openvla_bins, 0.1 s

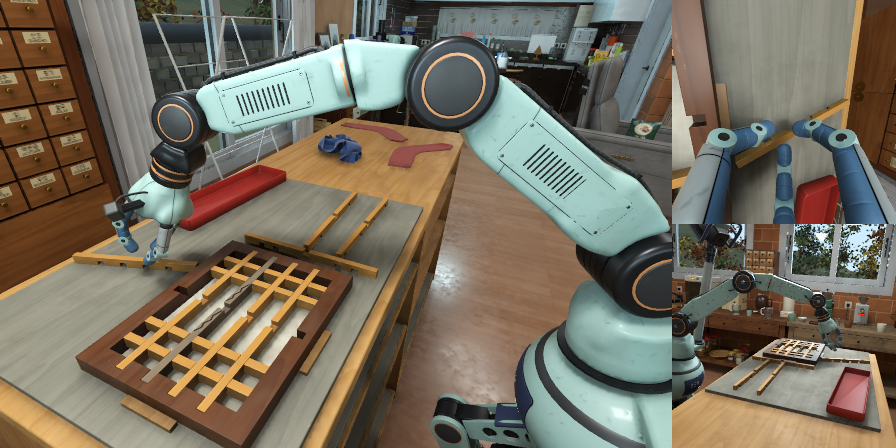R -325 42 606, -48 76 44, -54 -65 53, 25, tips 0 -21 147, 17 10 147, -17 11 147. Base. Camera 1275, 3 -87 -49

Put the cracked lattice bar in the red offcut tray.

145 133 119 131 121 110 44 128 128 128 128 128 128 128 128 128 128 128 128
